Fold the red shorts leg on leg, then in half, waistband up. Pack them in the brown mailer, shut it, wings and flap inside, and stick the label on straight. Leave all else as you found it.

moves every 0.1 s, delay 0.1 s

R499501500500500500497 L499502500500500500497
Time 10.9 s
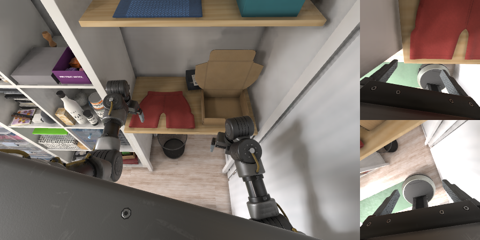C556 R546675323501600500597500475110e553640250 L435681373500600500597500475110e430634297 E514557

R499499501501500500500 L502500498501500500500
R499497502502500499492 L508498493503500499495
R500495502504499499500 L514496489504500498500
R501494502505499499494 L518496486505500498494
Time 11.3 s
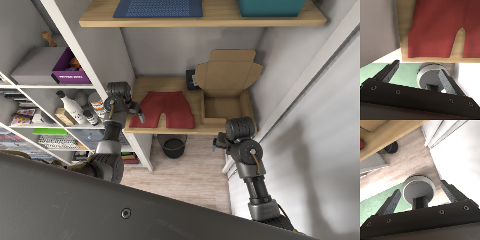C556 R546674323501600502597499475102e554640249 L437680371501600503597500475102e431635294 E514557

R502493501506499499500 L520495484506501499500
R502492502506499499494 L521494483506501499494
R502492503506500499500 L522493482506501498500
R501492504506500499493 L524493481507501497493
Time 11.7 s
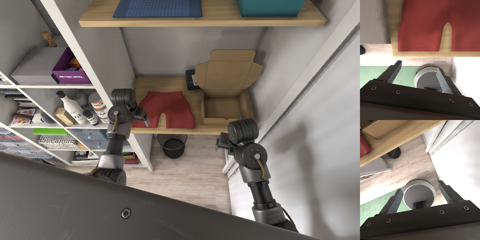C556 R548670324503599512597500477090e558641247 L448676363503599513597500474090e435640281 E514557

R502491504507499498500 L526493479507500497500
R503490503508499498493 L527492479508500497493
R502490503508499499500 L527492479508501498500
R501490503507499499494 L527491479508501498494
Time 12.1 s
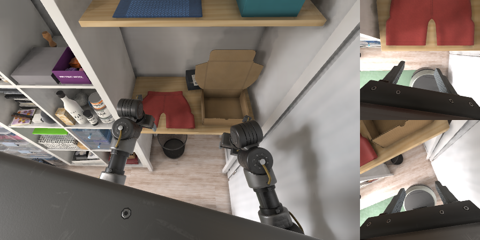C556 R550666324505597522597500478076e561641245 L458673354507597523596500474076e435642271 E514557

R501490504507499498500 L527491480508501497500
R501490504508499498493 L527492480508501497493
R501490504508499499500 L527492481508501497500
R500491503507499499495 L526492480507501497495
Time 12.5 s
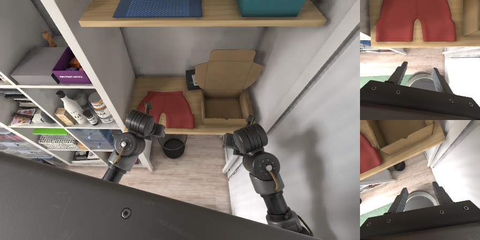C556 R552661325507594533598500479063e567641243 L471668344509593535596501473063e425643263 E514557

R499491504507499499500 L524493480506501497500
R499491504506499499495 L522494482506501497495
R498492504506498499500 L519495483506501497500
R497493503505498500497 L516496485505501498496
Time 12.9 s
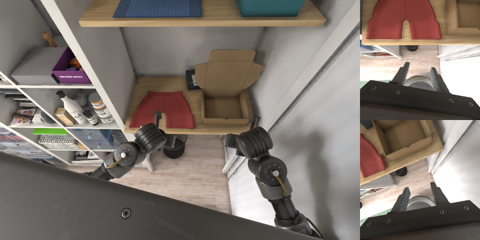C556 R554657326509590542598500480053e573640241 L483664335513589544596500472053e407639273 E514557

R496494503505499500500 L514497487504501499500
R496495502504500500500 L513497490504501499500
R496496502503499500500 L508498494503501499500
R499502501500500501500 L495502507499500501500
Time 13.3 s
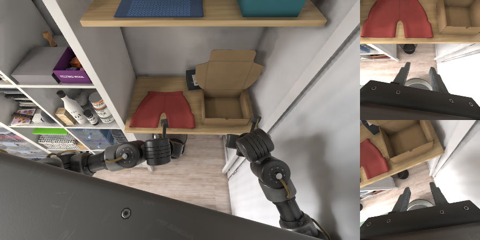C556 R554655327509588547598500481050e578639241 L490662328516585551596500471049e401631293 E514557

L492504510497499501500
hold
hold
hold
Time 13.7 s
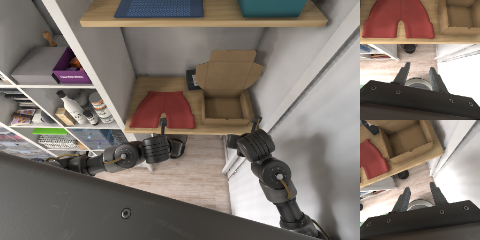C556 R554655327509588547598500481050e577639240 L488663330515586549596500472049e400632289 E514557

hold
Re484506482
Re481506481
hold
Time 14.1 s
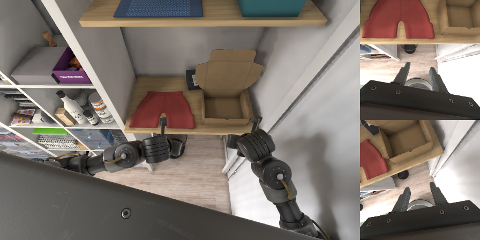C556 R554655327509588547598500481050e576640240 L488662330514586549596500472049e400632289 E514557

hold
hold
R493501502
hold
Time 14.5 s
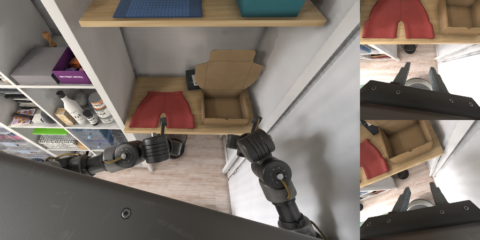C556 R554655327509588547598500481050e575640239 L488663330515586549596500472049e400632290 E514557

R496501500 B500500504
B500500517
R494501501 B500500536
R492500503 L496502501 B500500549
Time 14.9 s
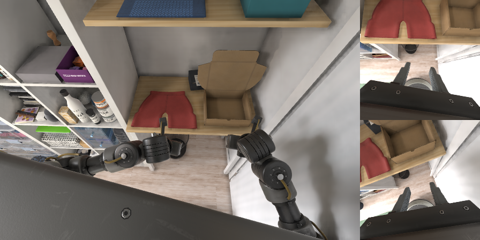C556 R554656327508588547598501481050e574640238 L487662330514586549596500472049e400632291 E514557

B500500552
B500500544
B500500528
B503500511
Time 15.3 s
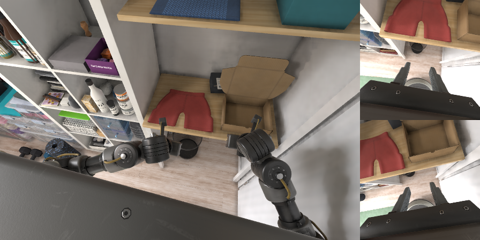C556 R554655327509588547598500481050e575640238 L488663330515586549596500472049e400632290 E514557

R497501500 L501501501 B512500507
B525500514
R495503505 B538501523
B549501530
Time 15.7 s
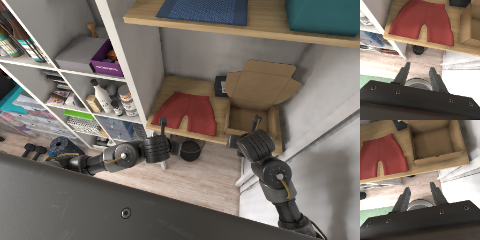C556 R554655328509588547598501481050e574640239 L488662331514586550596500472049e399632291 E514557

L497504505 B557502534
B561502537
B561502536
B558502534
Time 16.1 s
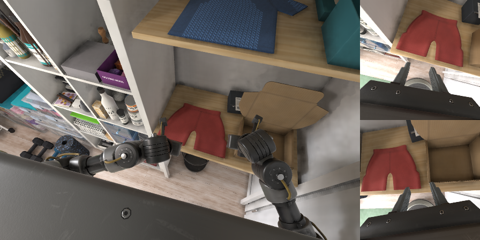C557 R555656325509588546598500481050e577640235 L489663328515586549596500472049e402632287 E514557

B550501531
R502499492501500500500 B541501524
R506498487 B529501518
R508498487 L507496487 B515500509
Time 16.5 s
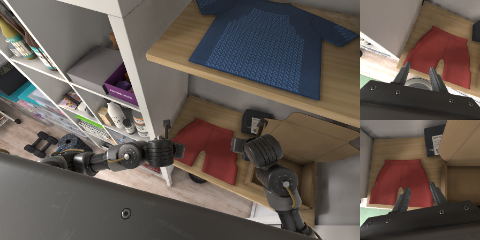C558 R560655319509588546598500481050e581640222 L494663323515587548596499472049e410631282 E514557

R504498491
R498498497501501499500
hold
hold
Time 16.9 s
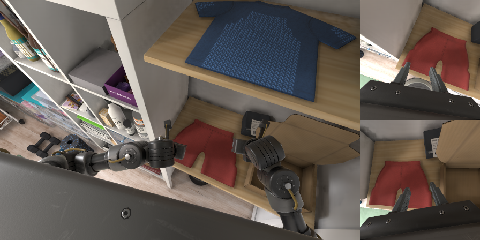C557 R560655321509588547598501480050e580641228 L493662325514586549596500471049e408631289 E514557

L499503501
hold
hold
hold
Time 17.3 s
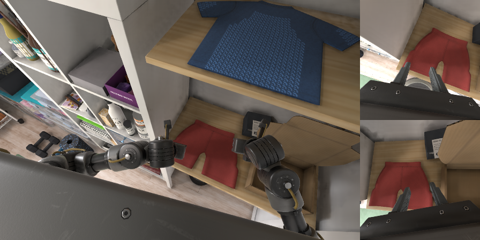C558 R561655320509588547598500480050e582640226 L494662323515586548596500472049e410631286 E514557

hold
R499501499
R498502500 L499503499
R498506500e492506508 L499507498e506510494
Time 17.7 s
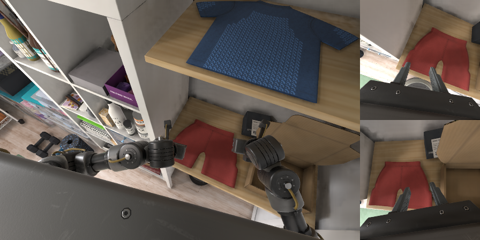C557 R560655320509588547598500480050e581640226 L494662324515586549596500472049e409631287 E514557

R498514498e491515508 L500515497e506519493
R499522498e492521507 L500522497e506525493
R499526499e495522506 L500527498e505525495
R499525500e495521507 L500526498e505524496
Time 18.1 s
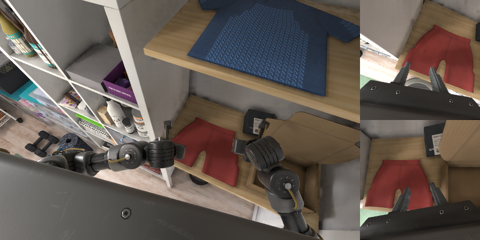C557 R560656320509588547598500480050e582639226 L494663324515586549596500472049e409630288 E514557

R498523500e493521507 L500523498e506525494
R498521499e491522507 L500521498e507526493
R499516498e489523509 L500517497e508528490
Re489516509 L501509497e508521490
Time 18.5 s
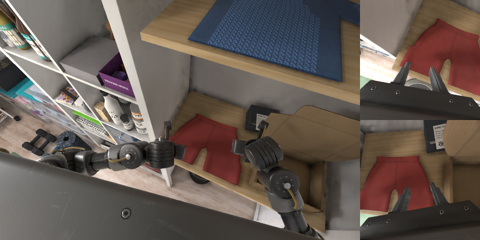C557 R560657320509588547598500480050e582639226 L494664324514586549596500472049e409629288 E514557

R499502499
L500501498
hold
hold
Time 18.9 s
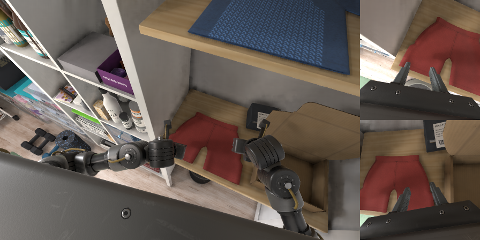C557 R560655320509588547598500480050e581640227 L494662324515586549596500472049e409631287 E514557

E499500
E483502
E456505
E426508
E409510
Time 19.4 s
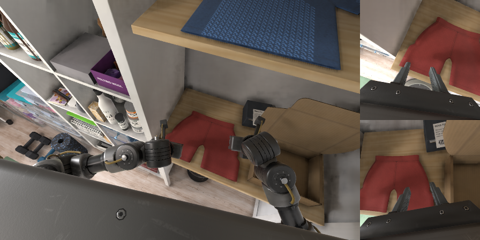C558 R551655326504588548600500491050e582640235 L485662323510586550598500482049e404631278 E508558

E413510
E439507
hold
hold
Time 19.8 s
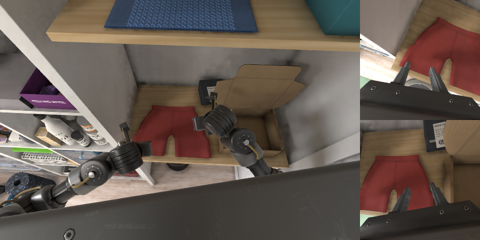C560 R518654339488588546597500524050e577640263 L456661314492586550599500515049e395630245 E489560

hold
hold
hold
hold
R491501503 L499501498501499500500
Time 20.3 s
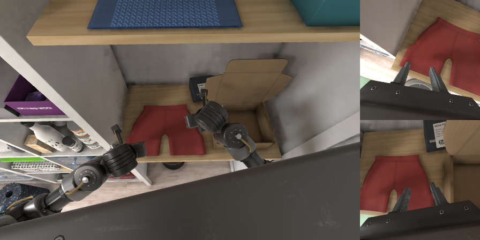C560 R515654339487588546596500527050e576639265 L454661313491586550598500518049e395630242 E487560

R483501508500501500497 L496502499501498500500
R477501511501501499500 L494503500501497499500
R475502513501501499500 L493503499502496499497
R473502514 L493503499502496500500
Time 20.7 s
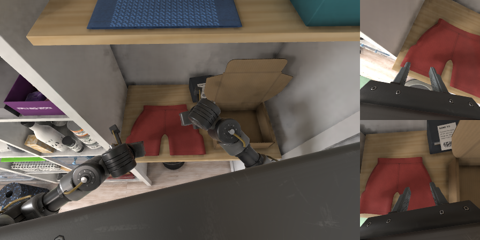C560 R509655343488588547597499526048e574638272 L452662313490586550598499520049e393629242 E487560

R471503514500501500500 L493504499502496500500
R470504515501501499500 L494506498502496499500
R469504516501501499497 L493505499503495499496
R468505517501502499500 L493507499503495499500
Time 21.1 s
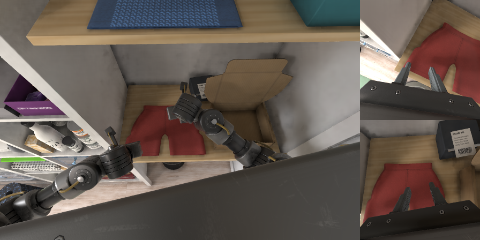C560 R498656350490587547597498524047e567635284 L449663313488584552596498527046e388626245 E487560

R468507517 L493507500502495499500
R468507516501501500500 L494508499502495499500
R469508515501501500496 L495508498502496500500
R471509515501502499500 L495509498502498500500
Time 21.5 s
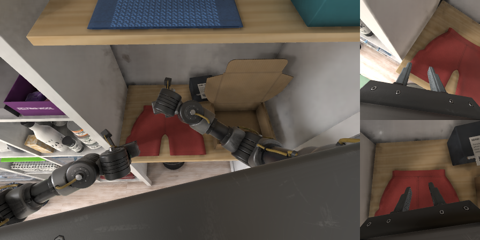C560 R484659357492587549598496522044e557630295 L446665314484583554594495534042e384621250 E487560

R471510515 L495510498
R472510514501501500500 L495511498
R474511513 L496512498
R477513512 L497513498
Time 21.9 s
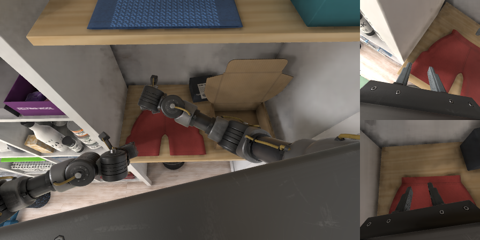C560 R471663365495587550598495519040e545624302 L443668314483582555593495536042e380617254 E487560

R479516510500500500500 L497513498
R481519509 L498512498
R483519508 L498512498
R486517506 L499511498
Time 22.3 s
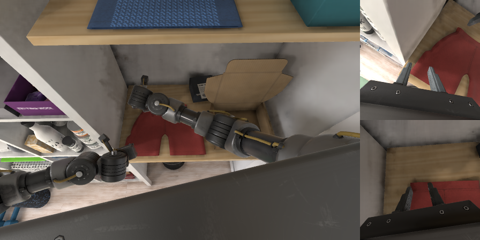C560 R462670370495587550598495519040e534619305 L441673315483582555593495536042e378613259 E487560

R490515504 L499510498
R495508501 L500507497
R499502499
hold
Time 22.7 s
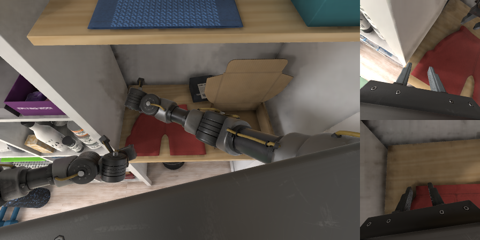C560 R457676373495587550598495519040e528615305 L440676315483582555593495536042e378610262 E487560

L501502497500500500500
hold
hold
hold
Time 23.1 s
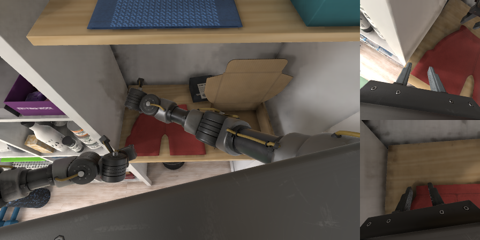C560 R457676373495587550598495519040e527615305 L440676315483582555593495536042e378611261 E487560

hold
L501503497
R502500498
hold
hold
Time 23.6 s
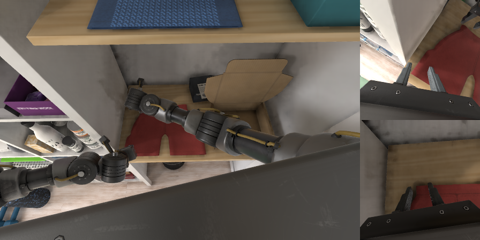C560 R457676373495587550598495519040e528616305 L440676314483582555593495536042e378611262 E487560

hold
R501502498 L501505497
R501507497 L502510498
R501510497 L502512498
R501511497 L501513498
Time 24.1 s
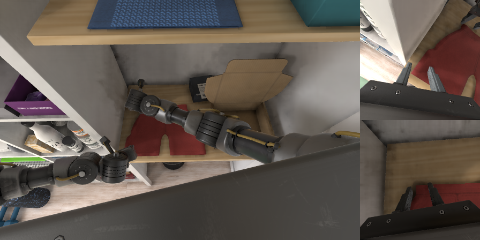C560 R457678372495587550598495519040e527616304 L440678314483582555593495536042e378609265 E487560

R501509497 L501511498
R501506498 L501507498
R501503499 L501505497
R501502498 L501505497
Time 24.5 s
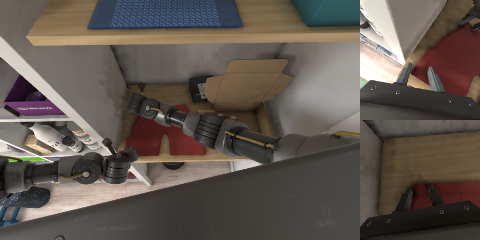C560 R457682372495587550598495519040e526616304 L440681314483582555593495536042e379608267 E487560

L501505498500500500497
L500505498500500500508
R501503499
L501505499500501499490
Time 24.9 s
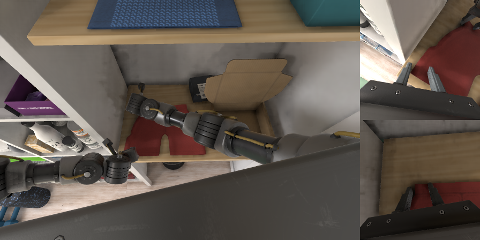C560 R457682372495586550598495519040e526616304 L440682315483582555593495536041e379608268 E487560

L501504499
hold
R502502499 L500504499500500500508
hold
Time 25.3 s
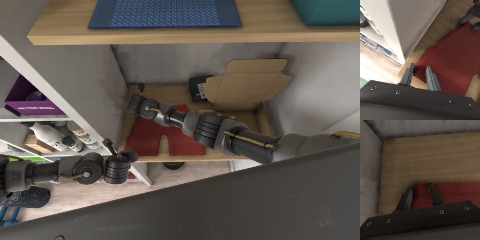C560 R457682372495586550598495519040e525615304 L440682315484582555593495536031e379608268 E487560

L500505498
hold
hold
hold
